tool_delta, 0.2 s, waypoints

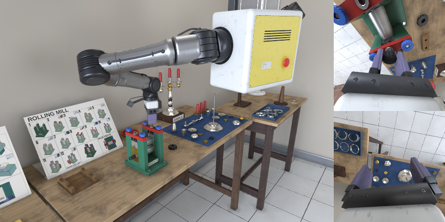R 512 305 1440, 35 93 -14, -37 0 -93, 94. L -82 405 1053, 0 100 0, -23 0 97, 31. Base. Camera 625, -1 32 95, 100 2 0

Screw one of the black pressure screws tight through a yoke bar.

R500500500 L500499500500500501515 B500500500
